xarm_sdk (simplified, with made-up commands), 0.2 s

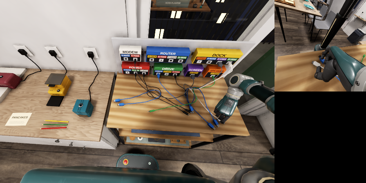R 366 -485 36, -18 -21 -96, -77 64 0, 16, tips 18 25 107, 17 69 108, 6 44 74, -10 40 66, -21 39 60. Base. Head 3 57. Camera 123 -2 665, 54 3 -84, 5 -100 0
arm.set_servo_cartesian([365.6, -484.5, 35.9, 180.0, -16.0, -130.0])
arm.set_gripper_position(141)
arm.move_thumb(17.6, 25.3, 106.5)
arm.move_index(17.5, 68.9, 107.7)
arm.move_middle(6.0, 43.6, 74.3)
arm.move_ring(-10.0, 40.4, 66.0)
arm.move_little(-21.4, 38.8, 59.5)
base.move(0.0, 0.0, 0.0)
head.move(2.9, 57.3)

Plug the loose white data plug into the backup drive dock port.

arm.set_servo_cartesian([357.6, -489.6, 27.8, 180.1, -13.1, -128.0])
arm.set_gripper_position(139)
arm.move_thumb(17.5, 25.2, 106.5)
arm.move_middle(6.0, 43.6, 74.4)
arm.move_ring(-10.0, 40.4, 66.1)
arm.move_little(-21.2, 39.2, 59.6)
base.move(0.0, -0.2, 0.0)
head.move(2.8, 57.3)
